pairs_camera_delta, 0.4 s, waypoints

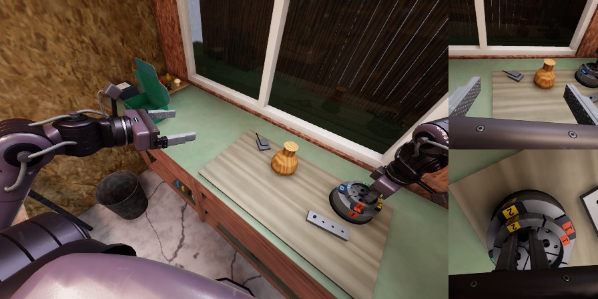R 488 158 578, 0 68 73, -85 38 -35, 13. L -117 -66 461, 78 -19 60, 58 58 -58, 110. Base. Camera 631, 0 -68 -74

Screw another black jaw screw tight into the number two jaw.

R: position x=+0 y=-9 z=-11 rotation rx=+0.4 ry=-17.9 rz=-19.4 grip=+3 | L: position x=+0 y=+0 z=+0 rotation rx=+0.1 ry=+0.0 rz=+0.0 | base forward=+0 left=+0 turn_left=+0.0
